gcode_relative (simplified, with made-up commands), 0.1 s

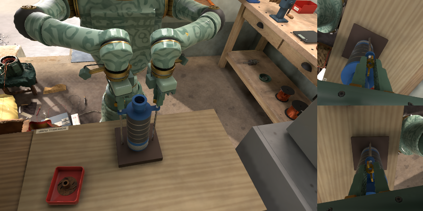R 556 -68 293, 0 1 -100, -98 -21 0, 15. L 556 62 290, 1 0 -100, 98 21 1, 15. Base. Camera 998 -91 782, -63 22 -74, 23 97 10

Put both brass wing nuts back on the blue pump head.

T1 G91 G1 X-0.3 Y0.0 Z-5.5 A0.0 B0.0 C0.0 S0.0
T2 G91 G1 X-0.1 Y-0.2 Z-5.0 A0.0 B0.0 C0.0 S0.0
